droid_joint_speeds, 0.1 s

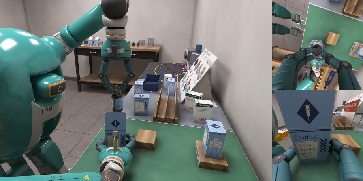R joints 67 63 -72 90 -11 55 158, 443 -74 41, -17 97 -18, 98 18 2, 64, tips 0 -55 147, 12 26 150, -12 26 150. L joints 137 35 -93 88 -57 82 88, 429 -48 226, 0 1 -100, 98 21 0, 18, tips 0 17 145, 12 -18 146, -12 -18 147. Torso joints 445. Base. Camera 599 -563 411, -19 92 -35, 98 21 1

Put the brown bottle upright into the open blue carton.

[0.01, 0.00, 0.00, 0.01, 0.00, -0.01, 0.01, 0.61, 0.000, 0.000, 0.000, 0.000, 0.000, 0.000, 0.000, 0.000, 0.000, -0.01, -0.04, 0.00, -0.03, -0.01, -0.01, 0.01, 0.97, 0.000, 0.000, 0.000, 0.000, 0.000, 0.000, 0.000, 0.000, 0.000, 0.000, 0.000, 0.000, 0.00]
